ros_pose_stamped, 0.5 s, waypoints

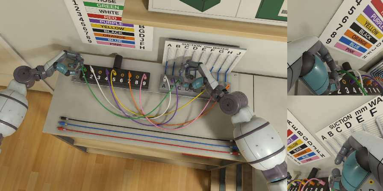R 938 -78 144, -1 92 -39, 100 1 0, 3, tips 24 42 133, 27 75 135, 9 54 93. L 941 358 78, 1 -93 -38, -100 -1 1, 0, tips 24 -48 135, 28 -64 135, 9 -54 87. Base. Camera 478 -9 1094, 34 6 -94, 16 -99 -1
right_pose: {position: {x: 0.9379, y: -0.0778, z: 0.1440}, orientation: {x: -0.585, y: -0.593, z: -0.389, w: 0.392}}
right_gripper: {position: 0.0028}
right_thumb: {thumb_x: 0.0241, thumb_y: 0.0417, thumb_z: 0.1334}
right_index: {index_x: 0.0265, index_y: 0.0755, index_z: 0.1351}
right_middle: {middle_x: 0.0085, middle_y: 0.0542, middle_z: 0.0928}
left_pose: {position: {x: 0.9414, y: 0.3580, z: 0.0781}, orientation: {x: 0.592, y: -0.581, z: 0.396, w: 0.394}}
left_gripper: {position: 0.0000}
left_thumb: {thumb_x: 0.0236, thumb_y: -0.0477, thumb_z: 0.1347}
left_index: {index_x: 0.0282, index_y: -0.0644, index_z: 0.1355}
left_middle: {middle_x: 0.0088, middle_y: -0.0542, middle_z: 0.0874}
base: {forward: 0.0000, left: 0.0000, turn_left: 0.000}

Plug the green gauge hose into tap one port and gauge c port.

right_pose: {position: {x: 0.9384, y: -0.0777, z: 0.1436}, orientation: {x: -0.585, y: -0.593, z: -0.389, w: 0.392}}
right_thumb: {thumb_x: 0.0243, thumb_y: 0.0409, thumb_z: 0.1329}
right_index: {index_x: 0.0264, index_y: 0.0762, index_z: 0.1351}
right_middle: {middle_x: 0.0085, middle_y: 0.0543, middle_z: 0.0927}
left_pose: {position: {x: 0.9424, y: 0.3569, z: 0.0650}, orientation: {x: 0.592, y: -0.580, z: 0.397, w: 0.395}}
left_thumb: {thumb_x: 0.0244, thumb_y: -0.0537, thumb_z: 0.1316}
left_index: {index_x: 0.0289, index_y: -0.0604, index_z: 0.1333}
left_middle: {middle_x: 0.0087, middle_y: -0.0544, middle_z: 0.0878}
